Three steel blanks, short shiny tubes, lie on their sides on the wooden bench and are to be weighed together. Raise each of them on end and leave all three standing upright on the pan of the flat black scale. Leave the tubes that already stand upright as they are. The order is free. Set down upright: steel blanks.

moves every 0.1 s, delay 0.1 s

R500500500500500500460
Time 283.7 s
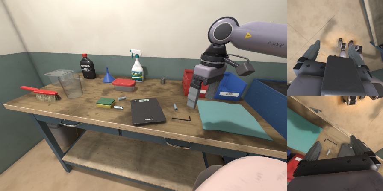C530 R551556335501600500415501447094e611514298 L364561268500600499584500554094e377522199

R499501503499506503460
R497503507498515507460
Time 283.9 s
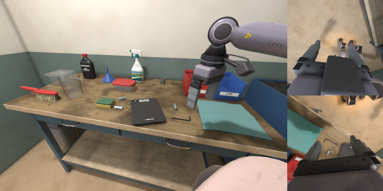C530 R551556336500600500415500448094e611514298 L364561268500600499584500554094e377522199

R496505512497524512500
R494506516496532515500
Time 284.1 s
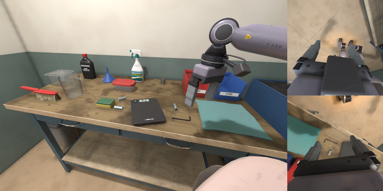C530 R550557338490600499407491466070e613518298 L364561268500600499584500554094e377522199

R494507519495536516478
R493507520495537517500e510530499
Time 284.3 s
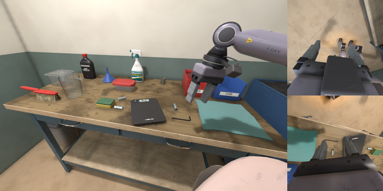C530 R548558342478598499403478492048e614524299 L364561268500600499584500554094e377522199

R493507520495536517500e510520493
R493507520495536517500e509501485
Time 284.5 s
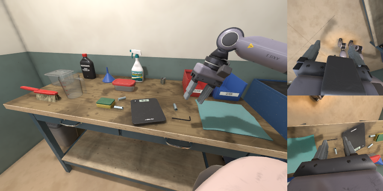C530 R547560346469595502406469513048e615527298 L364561268500600499584500554094e377522199

R494507521495537517500e508489480
R495507521495537517500
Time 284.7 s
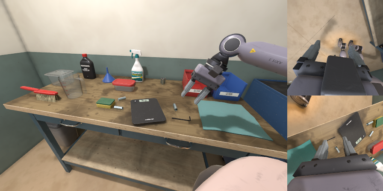C530 R546561350458591509418458538048e617528296 L364561268500600499584500554094e376522199

R496507522495537517500
R496507523495538518500
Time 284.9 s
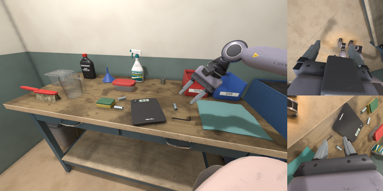C530 R545563356450584521443449565048e619524290 L364561268500600499584500554094e377522199

R497508523495538518500
R498508523495538517500
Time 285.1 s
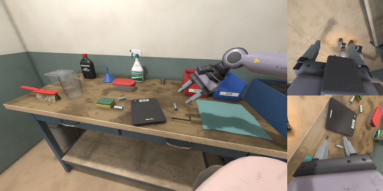C530 R544565361446578533471446579048e620521287 L364561268500600499584500554094e377522199

R499509522495536516500
R499509520496534515500
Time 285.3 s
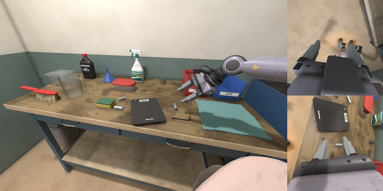C530 R544567366448572545500447585048e619518286 L364561268500600499584500554094e377522199

R500508518497531514500
R500507515497526512500
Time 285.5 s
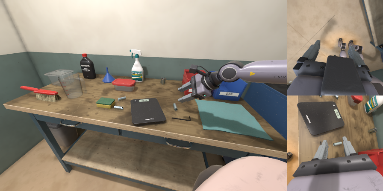C530 R544568370452568555526451583048e616511287 L364561268500600499584500554094e377522199

R500507512497521509500e481474508
R499507510497519508500e494497510
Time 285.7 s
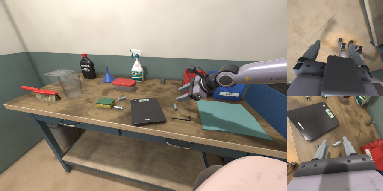C530 R544570373456566561542455579048e612505288 L364561268500600499584500554094e377522199

R500507510497520510500e511527511
R502508515497527513500e519555517
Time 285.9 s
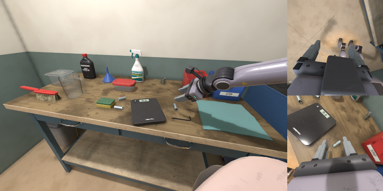C530 R544571375461565566556460573048e613511291 L364561268500600499584500554094e377522199

R503511520496534516500e513566524
R502514521495537517500
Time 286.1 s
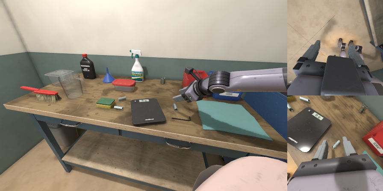C530 R544574379470563572576470558048e616525296 L364561268500600499584500554094e376522199

R503516520495537517500
R504518517496535516500
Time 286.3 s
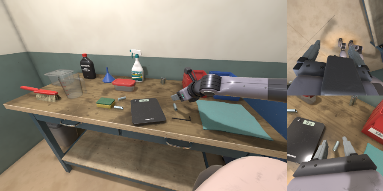C530 R545576382479562575588479542048e616531299 L364561268500600499584500554094e377522199

R504519514496531514500
R502520510497524510500
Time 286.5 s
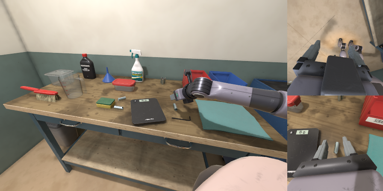C530 R546581386494563577599493513048e611552307 L364561268500600499584500554094e376522199

R501519506498517507500
R501513502499509504500
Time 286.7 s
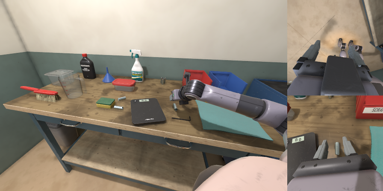C530 R546585387500564577600499500048e607559309 L364561268500600499584500554094e377522199

hold
hold
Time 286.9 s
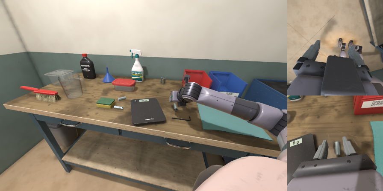C530 R546587388502564577600500498048e607560309 L364561268500600499584500554094e377522199

hold
R500506498
R501512496500501500500
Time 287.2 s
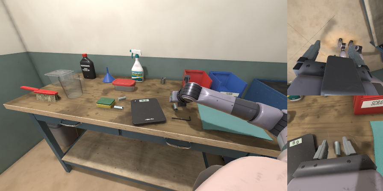C530 R546587387502564577600500498048e607560309 L364561268500600499584500554094e377522199

R501515495
R500515496499501500500
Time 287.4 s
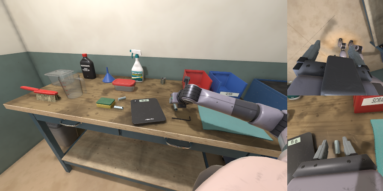C530 R546589387502564577600500497048e607560309 L364561268500600499584500554094e377522199

R500513497
R500510499500501500460
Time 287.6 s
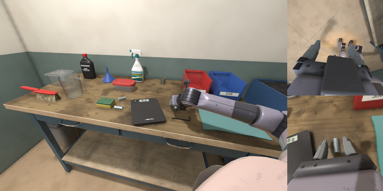C530 R546593386503565576600500496048e607561308 L364561268500600499584500554094e377522199

R500507500500500500460
R500504500500500500460
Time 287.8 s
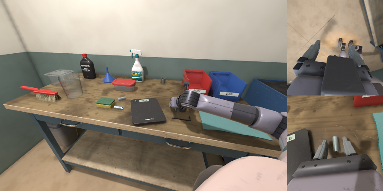C530 R546595385503565576600500496048e607562308 L364561268500600499584500554094e377522199

R500502500500500499460
R500501500500500500482
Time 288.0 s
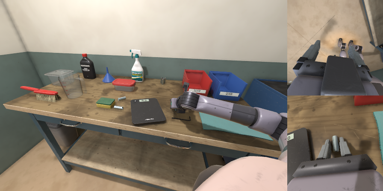C530 R546595385503565576600500496018e607562308 L364561268500600499584500554094e377522199

hold
R500501500500500500500
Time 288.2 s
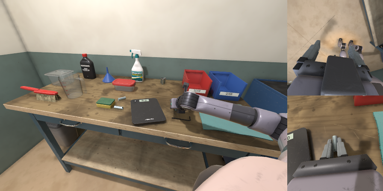C530 R546596385503564576600500496018e607562308 L364561268500600499584500554094e377522199

hold
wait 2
R497487499499496496500
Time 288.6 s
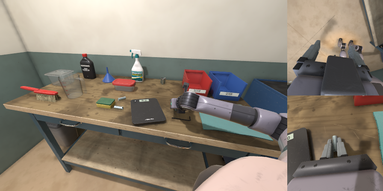C530 R546595385503564576600500496017e607562308 L364561268500600499584500554094e377522199

R494474499498491491500
R488469499497483483500
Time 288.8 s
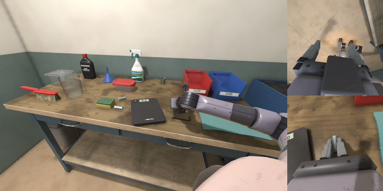C530 R546594385503565576600498498017e607562309 L364561268500600499584500554094e376522199

R482475498496475476500
R479482498495471472500
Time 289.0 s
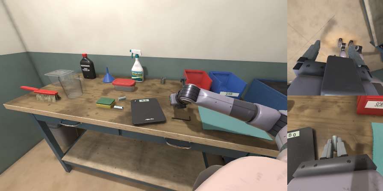C530 R543587385502566575599486510017e605561311 L364561268500600499584500554094e377522199

R479488498494470471500
R479492497494470471500
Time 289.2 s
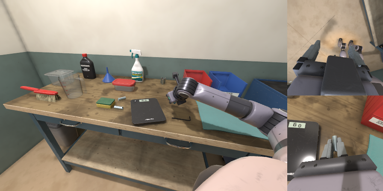C530 R538582384500570571586463536017e599562316 L364561268500600499584500554094e377522199

R480494497495470470500
R480495497495470470500
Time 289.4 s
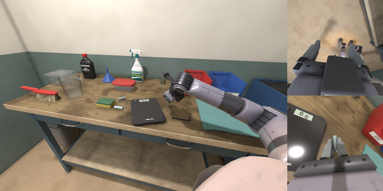C530 R533581384500573568566449555017e594563319 L364561268500600499584500554094e377522199

R480496497494470470500
R480497497494469471500
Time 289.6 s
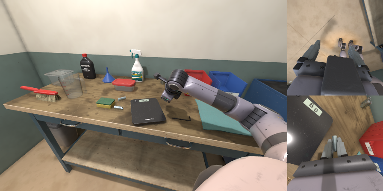C530 R530580383502575566546441566017e592563321 L364561268500600499584500554094e377522199

R480497496494469471500
R480498496495470470500
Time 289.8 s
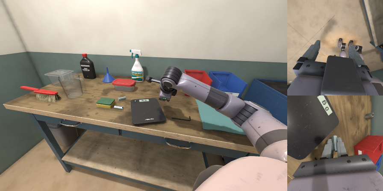C530 R525579383505578562509438578017e584561326 L364561268500600499584500554094e377522199

R479499496495470470500
R479500496494470471500e476484512
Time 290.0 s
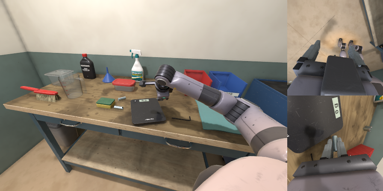C530 R520579382509579560477443579017e578559328 L364561268500600499584500554094e377522199

R480501496494470471500e480481510
R481502497494470471500e479480509
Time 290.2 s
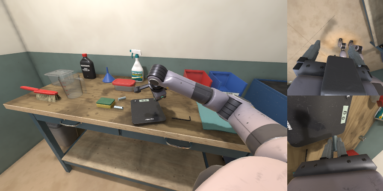C530 R517579381512580559456451575017e576557330 L364561268500600499584500554094e377522199

R482504498495471472500e479486507
R484507499495475476500e481492505
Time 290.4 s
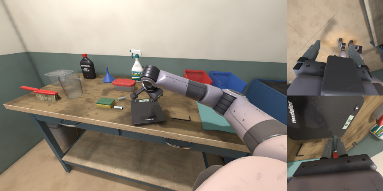C530 R512580380518579559426472561017e569552332 L364561268500600499584500554094e377522199

R487509500496479480500
R491512502497485485500
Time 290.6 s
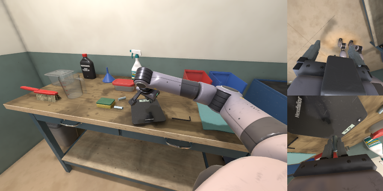C530 R508582380521578559413488547017e566551333 L364561268500600499584500554094e377522199

R495513504498490491500
R498510503499495496500
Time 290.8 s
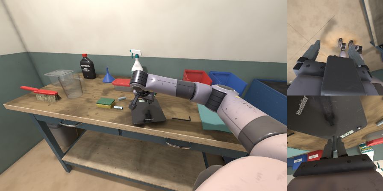C530 R507584381523577560408496540017e564551333 L364561268500600499584500554094e377522199

hold
hold
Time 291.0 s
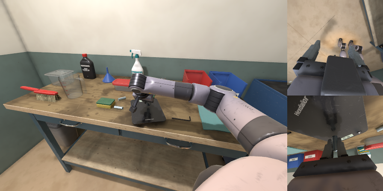C530 R507586381523577560407500536017e564551333 L364561268500600499584500554094e376522199

hold
R500501500
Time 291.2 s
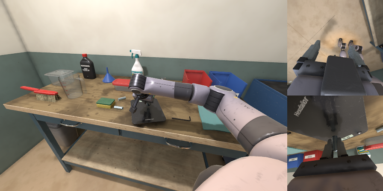C530 R507586381523577560407500536017e564551333 L364561268500600499584500554094e377522199

R500503500
R500505500
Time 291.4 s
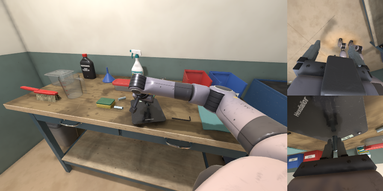C530 R506587381523577560407500536017e564552333 L364561268500600499584500554094e376522199

R500506500
R500506500
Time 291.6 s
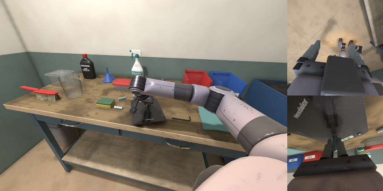C530 R506588381523577560407499536017e564552333 L364561268500600499584500554094e377522199

R501505500500500499500
R501506500
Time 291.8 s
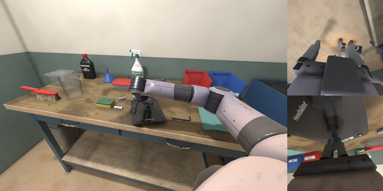C530 R506589381523577560407500536017e564552333 L364561268500600499584500554094e377522199

R500506500
R500500500
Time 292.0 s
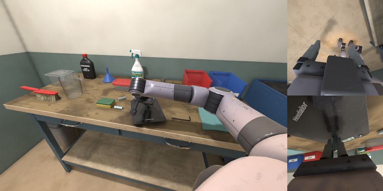C529 R507589382523576561407500536017e564553333 L364561268500600499584500554094e377522199

hold
hold
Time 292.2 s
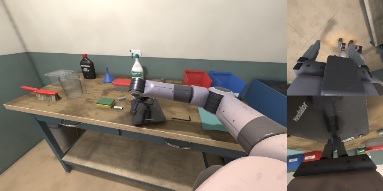C530 R507589381523576560407500536017e564553333 L364561268500600499584500554094e376522199

hold
hold
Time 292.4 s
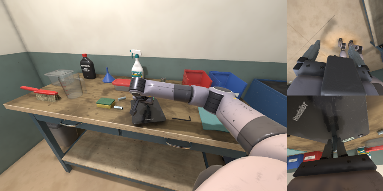C530 R507589381523576560407500536017e564553333 L364561268500600499584500554094e376522199

hold
R500500500500500500531
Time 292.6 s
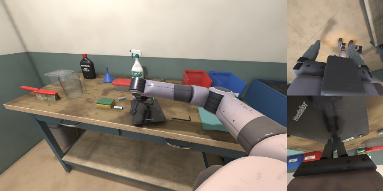C530 R507589381523576560407500536017e564553333 L364561268500600499584500554094e377522199

hold
hold
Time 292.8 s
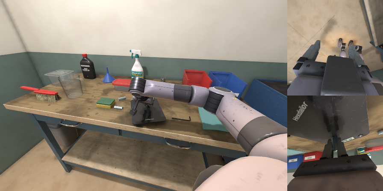C530 R507589381523576560407500536017e564553333 L364561268500600499584500554094e377522199

hold
hold
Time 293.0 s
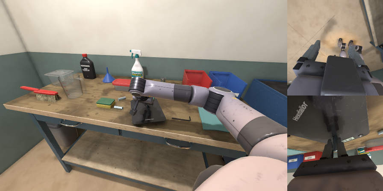C530 R507589381523576560407500536029e564553333 L364561268500600499584500554094e377522199

hold
R499497498
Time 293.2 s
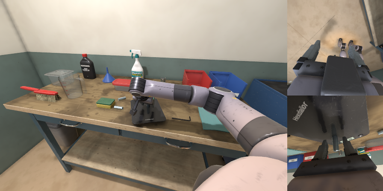C530 R507589381523576560407500536048e564553333 L364561268500600499584500554094e377522199

R497486493500501501500
R495474488499502503500e498482502
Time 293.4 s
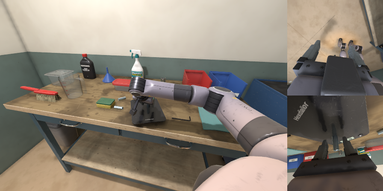C530 R506587380523577560407500536048e564552333 L364561268500600499584500554094e376522199

R491465485496506508500e495471503
R487465487492512514500e493468502 Le500501500
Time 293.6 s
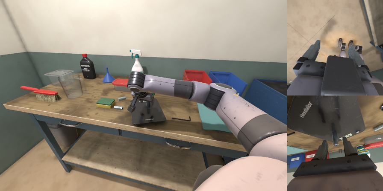C530 R505582378522578559408497538048e563549333 L364561268500600499584500554094e377522199

R479476493488518521500e489479501
R473490499486522526500e486493501
